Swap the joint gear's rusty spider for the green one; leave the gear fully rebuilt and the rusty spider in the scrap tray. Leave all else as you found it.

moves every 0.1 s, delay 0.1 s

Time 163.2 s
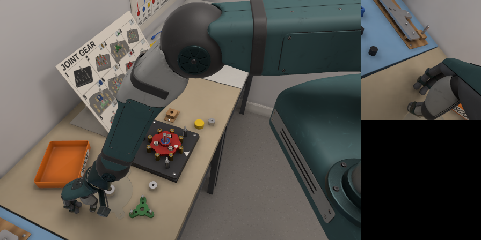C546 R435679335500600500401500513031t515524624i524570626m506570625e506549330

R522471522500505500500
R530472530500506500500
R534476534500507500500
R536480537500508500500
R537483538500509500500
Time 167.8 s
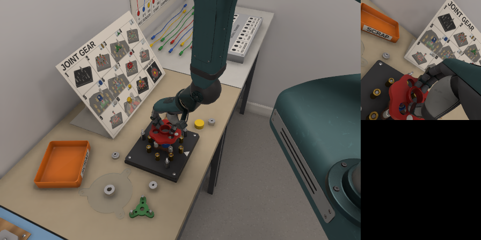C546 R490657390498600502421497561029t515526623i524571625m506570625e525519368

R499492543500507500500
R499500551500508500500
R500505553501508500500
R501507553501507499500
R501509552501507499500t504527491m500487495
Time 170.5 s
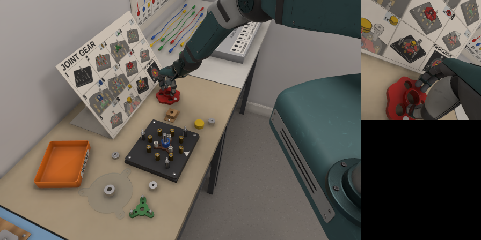C546 R491677458500600503441497581037t515522624i524574625m506574624e542557389

R500471468499497500500
R501475458499496499500t500499501m500500501
R501479452499495499500
R500482449498495500500
R500486447498495500500
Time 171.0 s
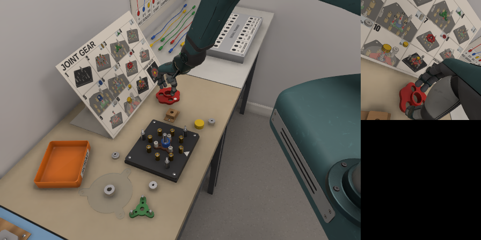C546 R490663441500600503437497577040t515519624i524575625m506574625e538534386

R500489446499494499500
R499491446499493499500
R499492446498493499500
R499495446498493500500
R499497446499492500500
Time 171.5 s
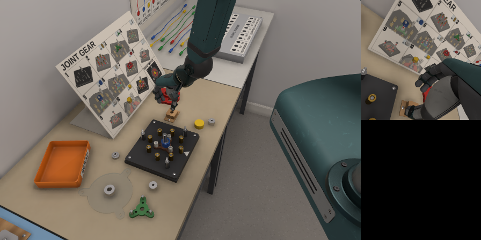C546 R490657414500600502429499570040t515519625i524575625m506574625e532520377

R499501448499492500500
R500508453499493499500
R499521470499495500500
R499532486
R499534496
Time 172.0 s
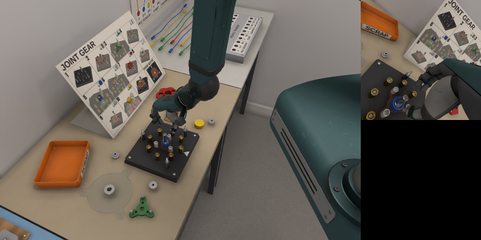C546 R490660390500600501420500560040t515519625i524575625m506574625e525520369

R499529499
R500521499
R500514499500500500500
R501507500
hold
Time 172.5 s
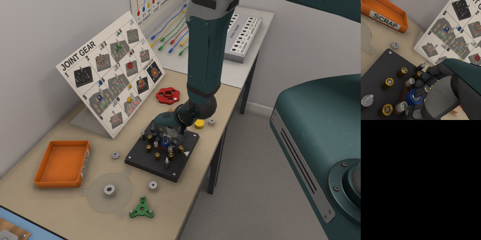C546 R490673389500600500420500560040t515519625i524575625m506574625e522533370

hold
R500500500
hold
hold
hold
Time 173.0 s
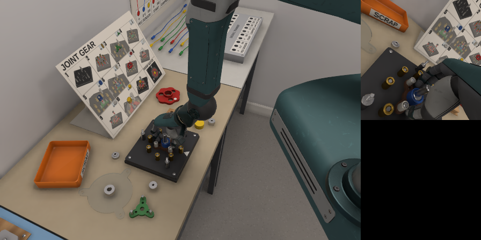C546 R490674389500600500420500560040t515519625i524575625m506574625e522534370

hold
Rt500509500i500492500m500491500
Rt500512500i500488500m500488500
Rt500505499i500495500m500499499
Rt501505499i500498500m500498499
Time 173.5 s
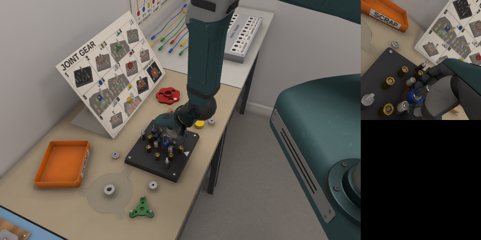C546 R490674389500600500420500560026t515526625i524568625m506567626e522534370

Rt501509498i499498499m500496498
Rt501506499i499498499m500496499
Ri499497499
R500499500t500506498m500497499
R500497500t500507498i500496499m500496499
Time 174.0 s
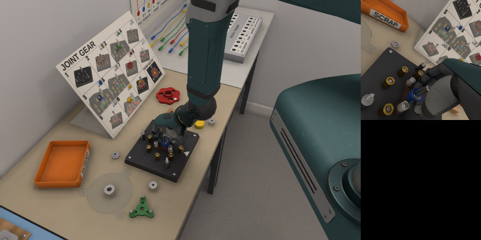C546 R490674389500600500420500560023t515529624i523567625m507566625e522534370

R500496500
R500494500t500508498i500495499m500495499
R500489500
R500481500t501509498
R501471500
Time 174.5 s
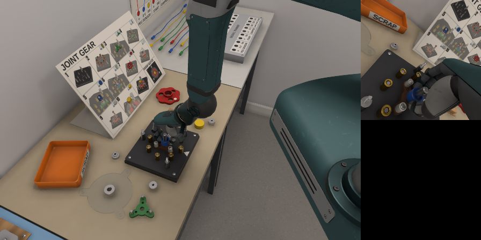C546 R490671389500600500420500560022t515529624i524566625m507565625e523531369

R501465503
R505469510500502500500t501510498m499495498
R510479520499505500500t501511497i499495499m499494498
R515492535499509500500
R520502545500511500500t501512497i499494499m500493498
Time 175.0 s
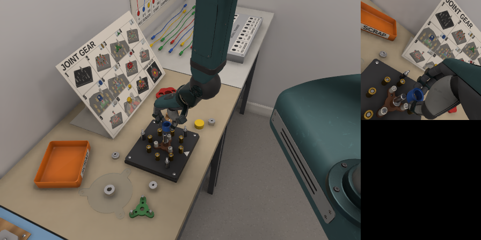C546 R492657393500600500422499563021t515529624i524566625m506565625e527517370

R522509549500511500500
R523514548500510499500
R522518547500510500500i499494498
R522521546500510500500
R521525544501509500500
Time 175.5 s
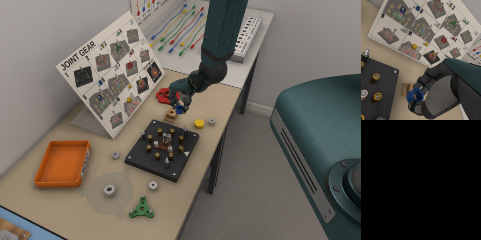C546 R502662417500600499436500577021t515529624i524566625m506565625e537523382

R519528540501508500500
R515529530501506500500
R511527520501504500500
R506522511
R503516505
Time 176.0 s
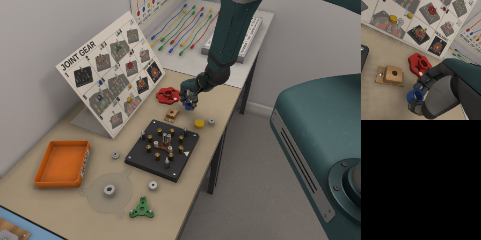C546 R511676434500600499446500584021t515529624i524566625m506565625e544539390

R501511502
R501507500
hold
R500501500
hold
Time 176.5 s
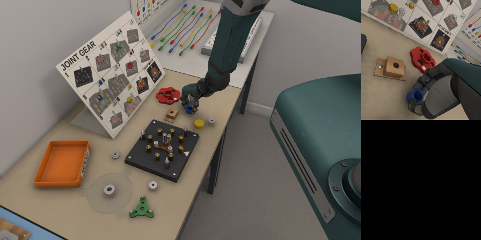C546 R512681436500600500446500584021t515529624i524566625m506565625e544545391

hold
Rt500508498i499496499m500496498
R500499500t500502500i500499500m500499500
Rt500499500i500502500m500502500
R500497500t500497500i500504500m500504500
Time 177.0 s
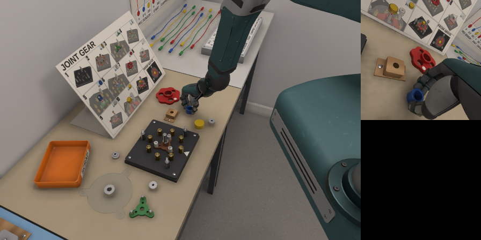C546 R511681436500600500446500584022t515528624i524566625m506565625e544545391

R500492500t500494500i500506500m500506500
R500484499i500505500m500505500
R498475495i500502500
R497470491500499500500
R497479493
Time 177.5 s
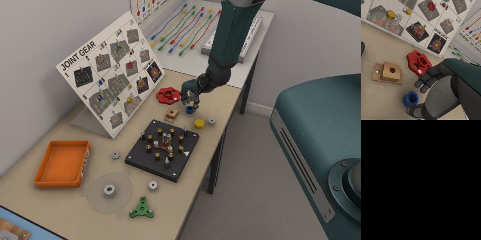C546 R511675435500600500446500584034t515522625i524572625m506572625e544538391

hold
hold
hold
R493488484500497500500t500504500i500496500m500495500
R486476468500493500500
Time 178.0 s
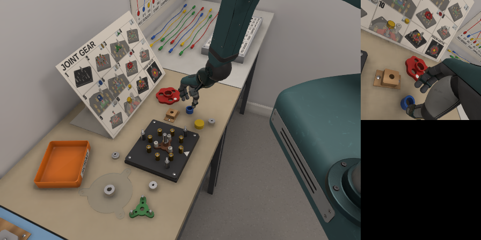C546 R510670433500600500445500584035t515522625i524572625m506572625e544533390

R482474459500491500500i499500500m500499500
R481479456500491500500t501507499i500498500m500498499
R479484455499490500500t501503499i500499500
R479487454499490500500t501506498i500496499m500496499
R478491453499489500500t500497500i500499500m500500501
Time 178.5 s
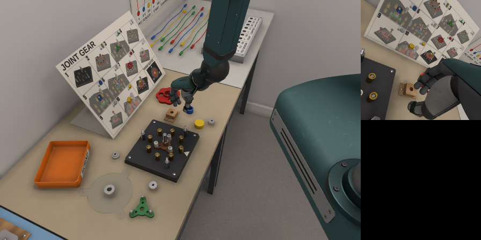C546 R501659414500600501434499575023t515529624i524568625m506567625e536520380

R478494453500489500500
R480501456499490500500
R482508462499491500500
R489521476
R495532490500498500500
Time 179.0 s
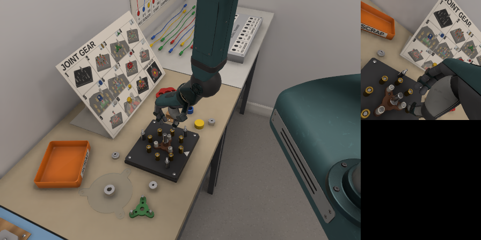C546 R491658392500600500421500561025t515526624i524567625m506567625e526518369

R498533497
R500528499
R500520499
R500513500
R500507500
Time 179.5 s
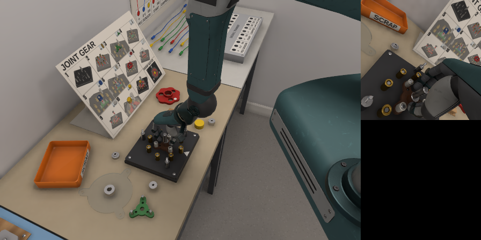C546 R490672389500600500420500560026t515526624i524567625m506567625e522532369

Rt500500501
hold
R501499500500500500500
hold
Rt501503500i500498500m500497500
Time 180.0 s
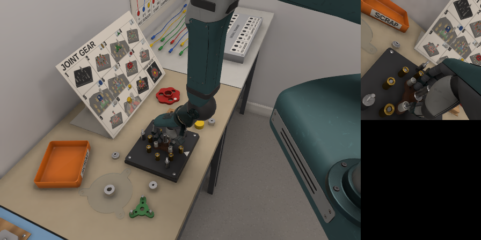C546 R490674389500600500420500560025t515526625i524567625m506567625e522534370

R500500500t500506500i500496500m500495500
Rt500506500i500496500m500494500
Rt500506500i500496500m500494500
Ri500496500m500498499
Rt500501499i500496500m500500499
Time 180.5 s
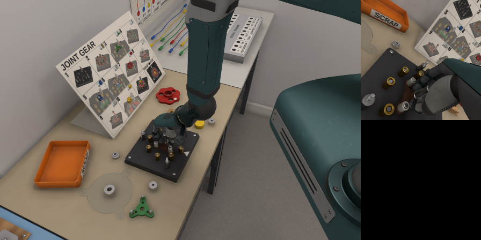C546 R490674389500600500420500560015t515532625i524563625m506562626e522533370

Rt500505498i500499499m500497498
Rt501510497i499498499m500494498
hold
R500499500i499497499
R500498500m500494498
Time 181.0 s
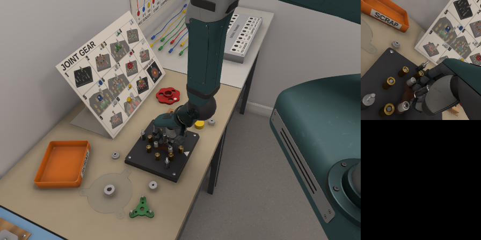C546 R490674389500600500420500560012t515534624i524562625m506561625e522534370

R500497500
R500495500
R500491500
R500487500
R500480500
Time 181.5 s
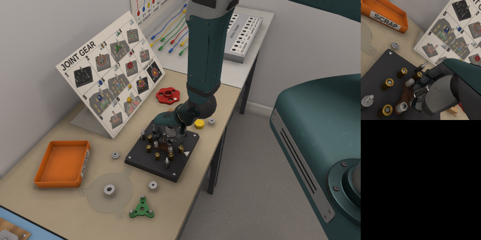C546 R490672389500600500420500560012t516534624i523561625m507561625e522531369

R500473500t500510497i500496499
R502474510500502500500t500512496m499493497
R503480523500505500500t500513496i499495498
R504489536500507500500
R505496545500508500500t500512496
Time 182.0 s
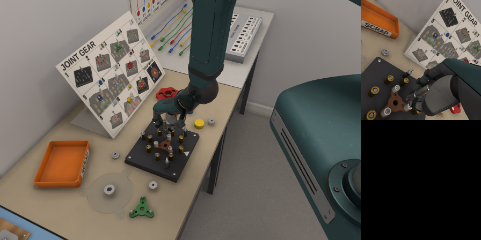C546 R490660393500600500422500562011t515535624i524561625m506561625e526521370

R506502549500509499500
R506505550500509500500
R506509549500508500500
R507513546500507500500
R506515538501505500500
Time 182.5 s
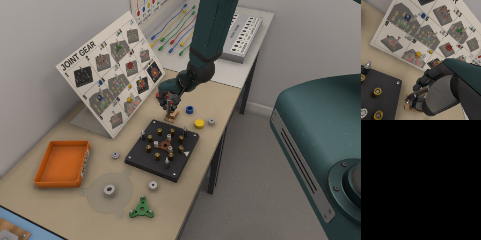C546 R493662418500600499432501574011t515535624i524561625m506561625e533525380

R505516527501504500500
R503515516
R502513508
R501508503
hold
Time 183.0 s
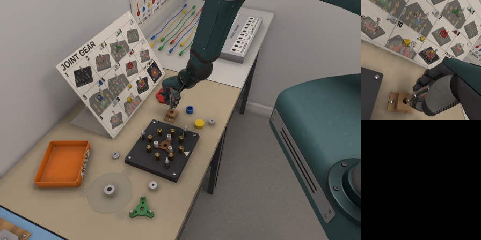C546 R495670430501600500437501578011t515535624i524561625m506561625e537535385

hold
R501502500
R501504501
R500506501500501500500
R500506500
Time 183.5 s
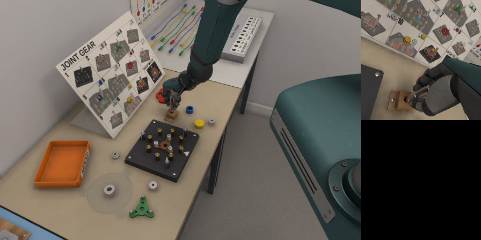C546 R495672431500600500437500578011t515535624i524561625m506561625e537537385

R500504500
hold
hold
R501504500
R500507500
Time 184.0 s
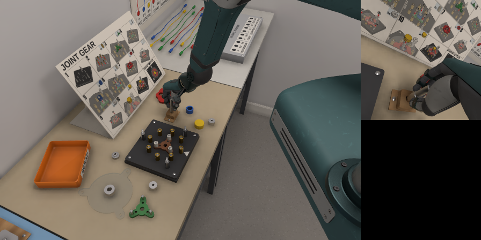C546 R495673431500600500437500578011t515535624i524561625m506561625e537539385

R500508500500500500500
R500506500
hold
hold
Rt499509497i500496499m500495498
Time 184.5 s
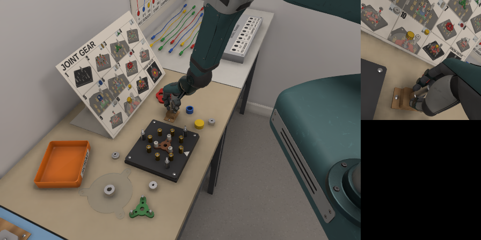C546 R495676431500600500437500578011t515535624i524561625m506560625e537542385

R500500500t500503499i500499499m500498499
Rt500499500i500501500m500501500
R500498500t500497500i500503500m500503500
R500491500t500496500i500505500m500505500
R500482500
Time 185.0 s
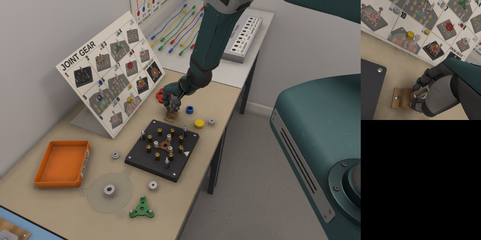C546 R495676431500600500437500578015t515533624i524563625m506562625e537542385

R501469500t500496500i500501500m500503500
R500460498i500500501
R500463490500499500500
R499474482500497500500t500499500
R499487486t500499500
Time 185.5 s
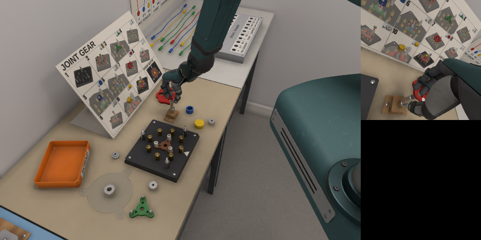C546 R495661429500600500437500578023t515528624i524566625m506566625e537527384

R499496494i500501500
hold
R500500500
R500500496i500499500
R499500478500497500500t500504499i499498499m500498499
